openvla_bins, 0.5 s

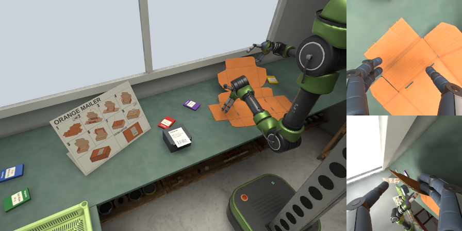R 532 -406 1430, -87 47 15, 47 71 53, 65, tips 0 -42 145, 12 41 147, -12 41 146. L 341 -63 1278, -19 61 77, 59 -56 58, 92, tips 0 55 146, 12 -54 147, -12 -54 147. Base. Camera 1685, 0 -73 -68

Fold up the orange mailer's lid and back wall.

128 128 127 128 128 128 133 128 128 128 128 128 128 128 128 128 93 150 148 115 97 70 186 128 128 128 128 128 128 128 128 128 128 128 128
